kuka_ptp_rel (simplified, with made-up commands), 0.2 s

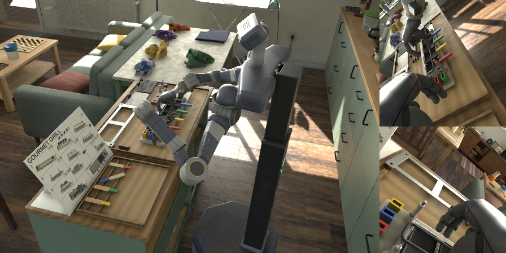R joints 20 62 -77 107 26 -92 63, 483 2 156, 10 2 -99, 98 16 10, 36, tips 15 21 124, 24 72 125, 6 72 126, -10 40 66, -21 39 60. L joints 82 70 -61 103 108 -101 -51, 362 309 231, -1 0 -100, -26 97 0, 66, tips 15 -6 125, 24 -88 126, 6 -87 125, -10 -40 66, -21 -39 59. Torso joints 609. Base. Camera -255 1375 1154, 32 -75 -58, -91 -41 3

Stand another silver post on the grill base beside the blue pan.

R: PTP_REL {A1 7.57, A2 -0.06, A3 0.27, A4 -0.90, A5 2.68, A6 5.08, A7 -6.32}
R: GRIP(36.1)
L: PTP_REL {A1 0.08, A2 0.02, A3 0.07, A4 -0.12, A5 0.09, A6 -0.10, A7 -0.13}
